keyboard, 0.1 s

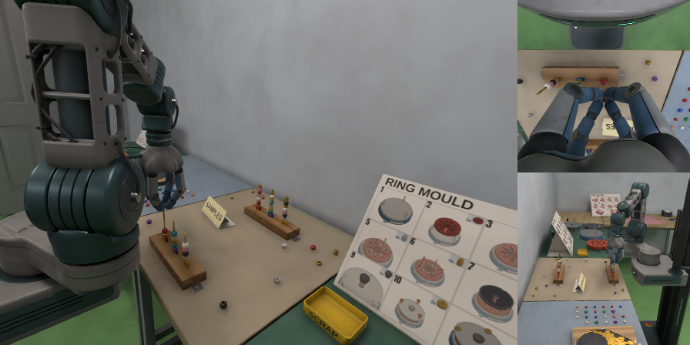R -236 299 608, 0 100 0, 7 0 100, 12, tips 0 -16 157, 16 0 157, 0 15 157, -15 0 158. Base. Camera 442, 2 31 95, 100 -7 0

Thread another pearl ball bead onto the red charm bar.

> f2 x12
